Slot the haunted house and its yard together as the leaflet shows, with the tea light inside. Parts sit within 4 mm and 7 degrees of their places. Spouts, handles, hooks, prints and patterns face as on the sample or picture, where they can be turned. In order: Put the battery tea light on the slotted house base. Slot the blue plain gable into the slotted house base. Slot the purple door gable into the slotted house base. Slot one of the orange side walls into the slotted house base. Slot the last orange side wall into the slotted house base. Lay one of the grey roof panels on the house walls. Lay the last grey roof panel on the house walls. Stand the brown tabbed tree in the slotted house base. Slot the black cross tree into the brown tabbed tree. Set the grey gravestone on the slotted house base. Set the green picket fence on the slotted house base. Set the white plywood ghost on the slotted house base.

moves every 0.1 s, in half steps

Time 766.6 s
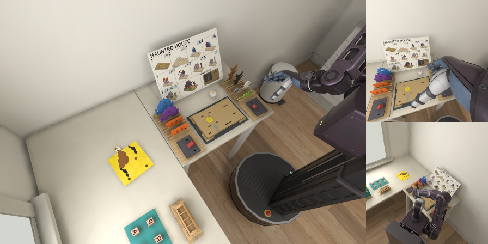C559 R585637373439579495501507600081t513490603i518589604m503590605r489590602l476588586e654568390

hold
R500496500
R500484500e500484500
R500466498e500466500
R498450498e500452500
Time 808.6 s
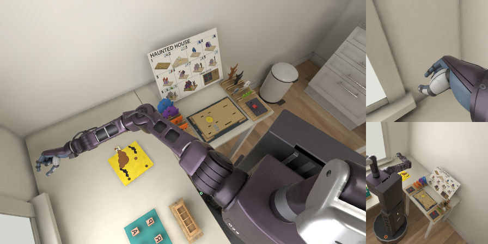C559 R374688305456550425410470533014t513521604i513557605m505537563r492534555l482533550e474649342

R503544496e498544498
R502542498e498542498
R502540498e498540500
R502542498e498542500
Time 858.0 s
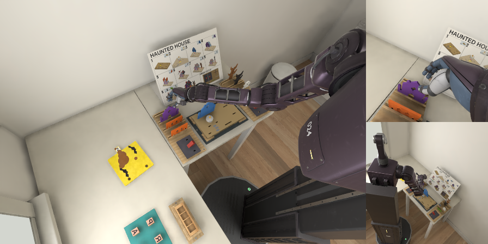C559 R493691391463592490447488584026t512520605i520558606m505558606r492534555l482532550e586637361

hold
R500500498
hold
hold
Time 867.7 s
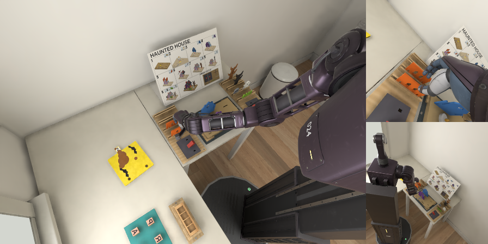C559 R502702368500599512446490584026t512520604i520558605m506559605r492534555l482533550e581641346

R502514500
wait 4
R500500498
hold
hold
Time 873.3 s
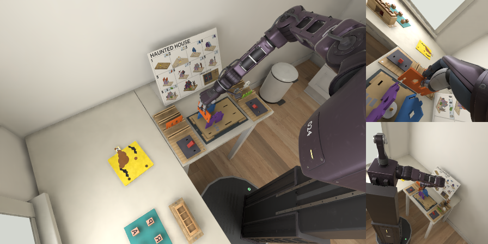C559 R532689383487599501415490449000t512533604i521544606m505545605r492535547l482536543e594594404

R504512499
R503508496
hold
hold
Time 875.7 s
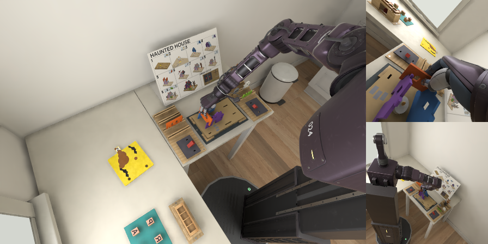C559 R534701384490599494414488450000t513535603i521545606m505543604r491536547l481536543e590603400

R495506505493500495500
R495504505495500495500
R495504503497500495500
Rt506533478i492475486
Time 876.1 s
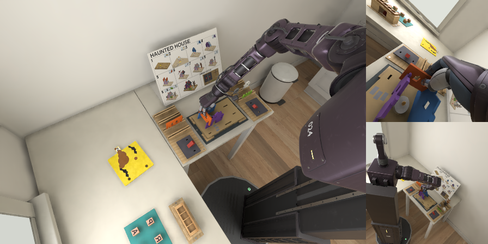C559 R534701385493599490413489451000t513535603i521545606m505543604r491536547l481536543e587603399

hold
R498502502
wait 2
R498502500500500500500
R498504502498500502500
R500506502
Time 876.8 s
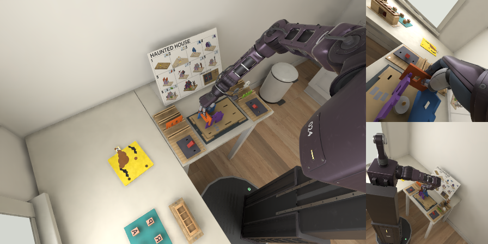C559 R534702385493599488413488452000t513535603i521545606m505543604r491536547l481536543e586603399

R500508502496502501500
R500508500
R500510500
R500510500
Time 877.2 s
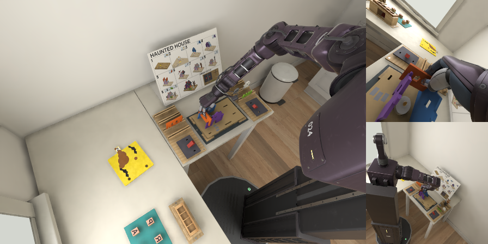C559 R534703385492599486413487453000t513536603i521545606m505543604r491536547l481536543e586605398

R498510500
R498510500
R498510500500500500500
R498510502t505533479i491474485m499487491
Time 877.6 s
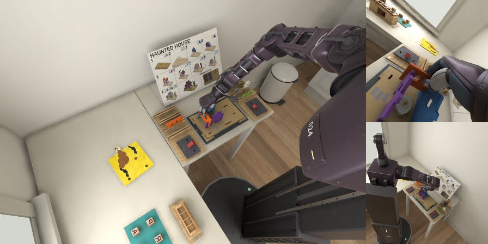C559 R534704385492599486413486453000t513536603i521546606m505542604r491536547l481536543e586606397

R498512502
R498514502
R498516502
R498500500500500500500t506532480i491473485m500489493
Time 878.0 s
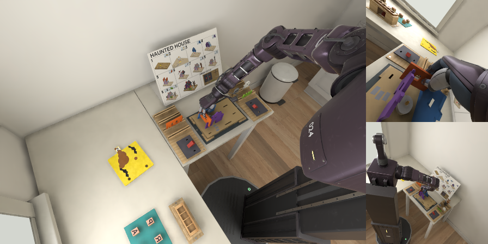C559 R534705385492599486413486453000t513536603i522546606m504541603r491536547l481536543e585607397

R496498501
R496498501
hold
hold
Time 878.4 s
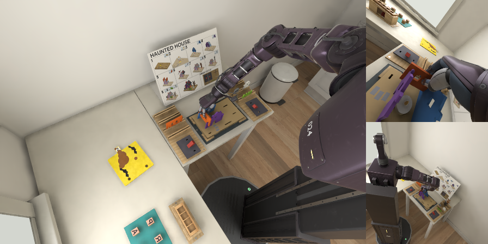C559 R534705386492599485413486453000t512536603i521546607m504541603r491536547l481536543e585606397

Ri491472484m500490494
Rt505527485i493477488m500492495
R498500500502498500500t502511496i497491497m500497499
Rt499499500i500501500m499501500
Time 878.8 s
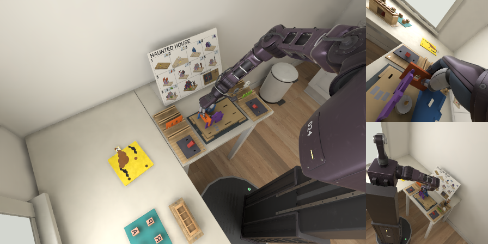C559 R534705386492599486413486453000t513535603i521546607m506541603r491536547l481536543e585606397

Rt499497500i500503500m498503500
Rt499495500i500504500m499504500
Rt500489500i499510498m499512500r500500501l500500502
Rt500490501i499509499m500513501r500498505l500498504
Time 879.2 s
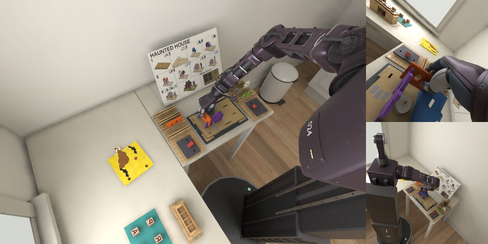C559 R533705386492599486413486452012t512527603i521553606m504550604r491536547l481535543e585606397

Rt500494501i499505499m501508501r500499504l501498505
Ri499500500r500499506l501499503
Ri500498500m501500501
Rr500499504l500500501
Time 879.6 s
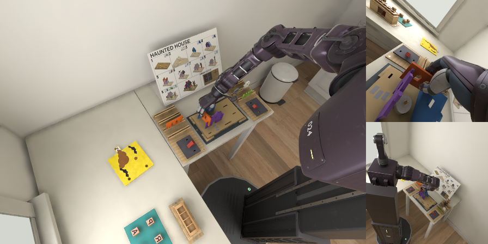C559 R533705386492599486413486452019t512524604i520555606m505555605r491534554l482534548e585606397

Rr500500502l500500501
Rr501500502l500500501
R501496496502500500500l500500501
R499492496506498501500
R499488492512494502500l501499502
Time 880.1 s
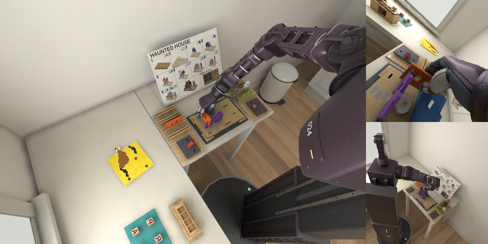C559 R533704386492599488413487452019t512524604i520555606m505555605r492534556l482534549e586606398

R499486492516492502500l501499501
R499484492516492502500
R499484492514494502500
R499488494510494502500
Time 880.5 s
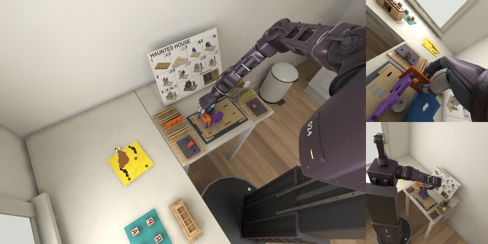C559 R533701385491600498416491446019t512524604i520555606m505555605r492534556l482533550e588603400

R499492494508496501500
hold
hold
hold
R502498498496500499500t500505500i500494500m500495500r499500500
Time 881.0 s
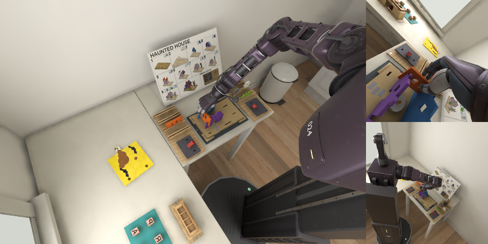C559 R533701384490600501417492445019t512524604i520555606m505555605r492534556l482533550e589602400

R502496498494502501500
Ri500494500m500495500
Rt500504500i500493500m500495500
Rt500504500i500494500m500495500
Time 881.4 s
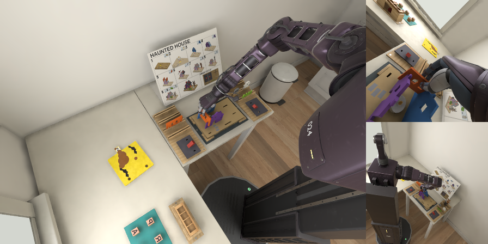C559 R533700384490599498417490446007t512529604i520548606m505549605r491534556l482533550e589602400

R500500498t500504500i500494499m500495500
Rt500499500m500495500
Rt501508497i498494498m500497498r500500499
Rt503523490i496488495m499491494r500500497l500500498
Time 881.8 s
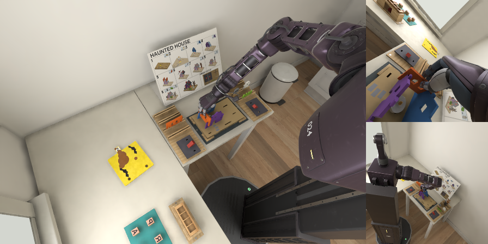C559 R533700384490599498417490446001t513530604i520544606m505545605r491534555l482533550e589602400

Rt505535480i494482491m499485490
Rt506537477i494480489m499484489l501500498
Ri494479489r500500498l501500498
Rt506535478m499483489r500500498
R501498496r500500498l500500498
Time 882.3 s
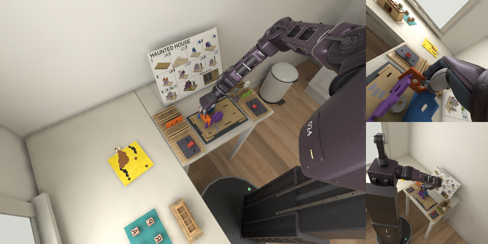C559 R533700384490599498417490446000t513533604i520544606m505544604r492534552l483533547e589602400

R503498496504500501500r500500498l500500498
R503498494504500503500
R505500495504500503500m498484490r500500498l500501498
R503502494504502503500
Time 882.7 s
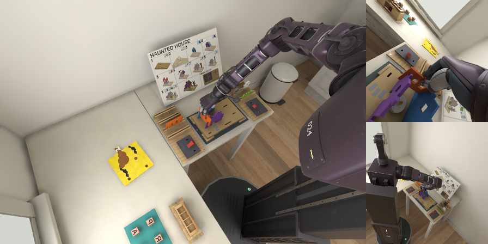C559 R534700384489599499417490446000t513533604i520544606m505544604r492534550l482533545e590602400

R503506496
R501508496r500501498l500501499
R500512498
R500512498
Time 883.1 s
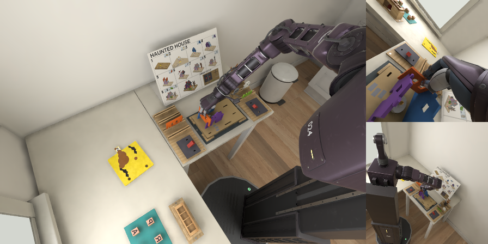C559 R534701384488599501416490446000t513533604i520544606m506544605r492534548l482535543e591603400

R502514498
R500512498
hold
R500506500
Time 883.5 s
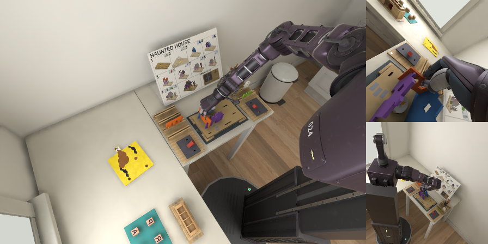C559 R534703383488599501416490446000t513533604i520544606m506544604r492534548l482535543e591604399

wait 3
R500504500498500500500
R500504502496502499500
R498508502
R498510502
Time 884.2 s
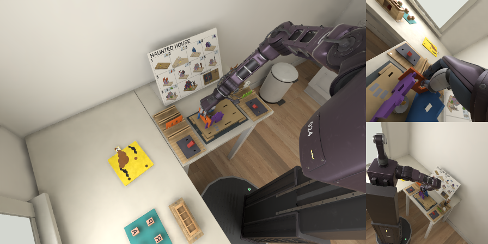C559 R534703384488599499416489447000t513533604i520544606m506544605r492534548l482535543e590605399

R498512500
R500512500
R500514500
R500512502
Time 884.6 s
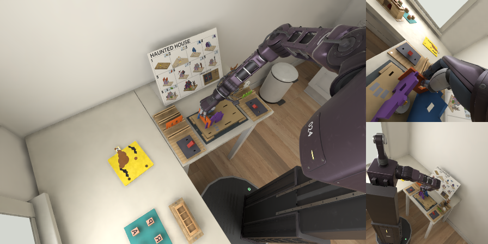C559 R534704384488599499416489447000t513533604i520544606m506544605r492534548l482535543e590606398

hold
R498506500
hold
hold
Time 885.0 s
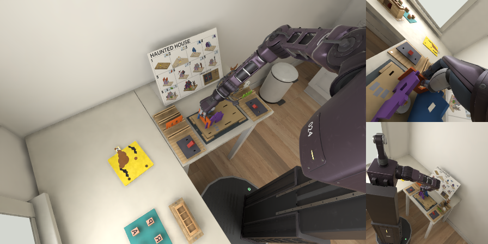C559 R534705384488599499416489447000t513533604i520544606m506544605r492534548l482535543e590607397

hold
R500508500
R500512500
R500514502
R498514502
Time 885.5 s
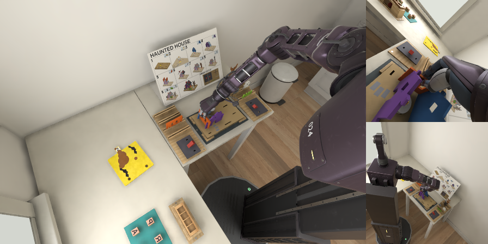C559 R534706384488599499416489447000t513533603i520544606m506544605r492534548l482535543e589608397

R500514502
R500514500
R500512500
R500512500
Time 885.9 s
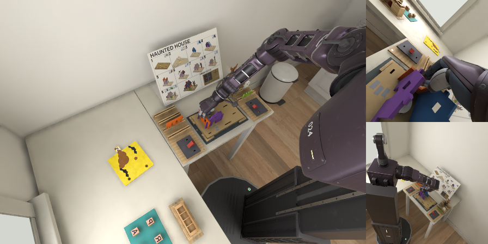C559 R534708384488599499416489447000t513533603i520544606m506544604r492534548l482535543e589609396

hold
hold
hold
R500504498t502519492i497489495m499491496r500501500
R500498498t500501500i500499500m500499500r500500499
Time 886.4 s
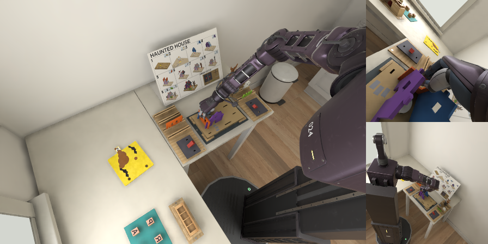C559 R534708384488599499416489447000t513533604i521544606m506545605r492535548l482535543e588609396

R500498498t500498500i500502500m500502500r500499500
R502498498500500500500t500496500i500504500m500504500r500499500
R503496496t500490500i499512499m500510500r500500502l500500501
R502492498t500487500i499517499m500512500r500500503l501498502
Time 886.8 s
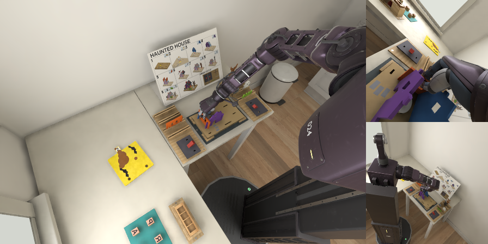C559 R534707384488599499416489447009t513528604i521548607m506549605r492534548l482535543e589608396

R500484498t500492500i499511497m499509500r500500506l500499504
R500478498t500498500i500505499l500499503
R500470498500502500500
R498466498500506500500r500500502l500500501
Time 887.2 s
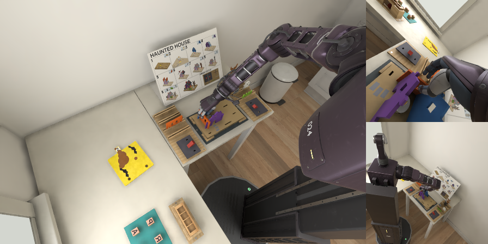C559 R534704384488599499416489448026t513520604i520559605m505558605r492534553l482533547e591605398

R488466496502516502500i500499500r500500502l500500501
R475472490502526502500l500500501
R464480486504534503500l500500501
R459484488504540503500l501500502
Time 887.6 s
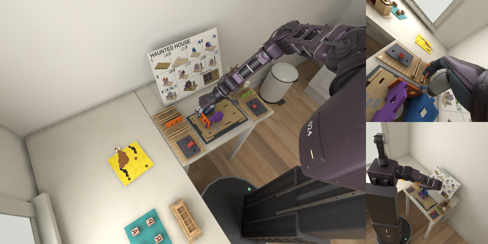C559 R530698383487599502409489461025t513521604i520558605m505558605r492534555l482533548e596605399

R459490488503542505500
R459490492503544505500
R457492491504544503500
R455492491502544502500
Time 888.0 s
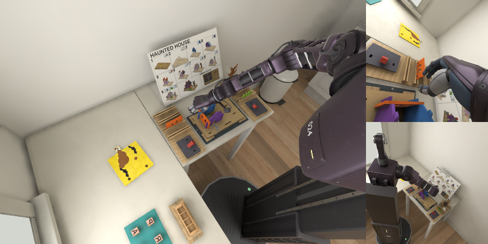C559 R522696381487599508401488488025t513521604i520558605m505558605r492534555l482533550e604617389

R455494491502542502500
R455494491502544502500
R457494491502544502500
R455492489502544500500
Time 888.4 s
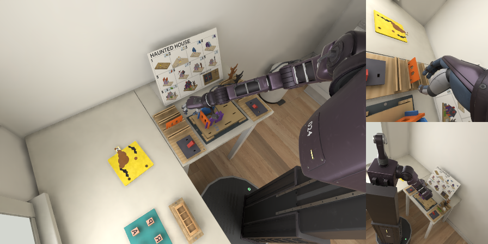C559 R514695380489599512402487517025t513521604i520558605m505558605r492534555l482533550e603628376

R455492489502544500500
R453492489502544498500
R455494489502544498500
R453494489500544498500
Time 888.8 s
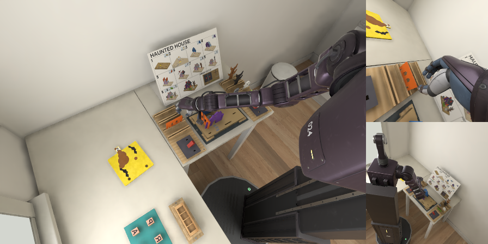C559 R506694379494599515411488544025t513521604i520558605m505558605r492534555l482533550e595637362

R455498489500542498500
R455504491501544496500e425510446
R460516494501542496500e423500458
R466524497501542496500e423492474
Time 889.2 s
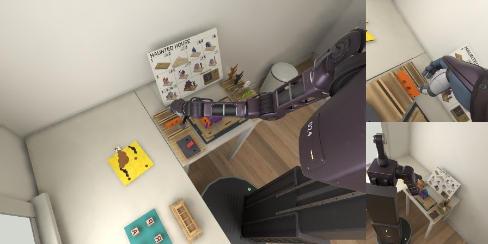C559 R498695378500599516428489568025t513521604i520558605m505558605r492534555l482533550e581639351

R478532499501538496500e431486486
R488534502503532496500e442486495
R495530503503522496500e458488496
R500524502500514498500
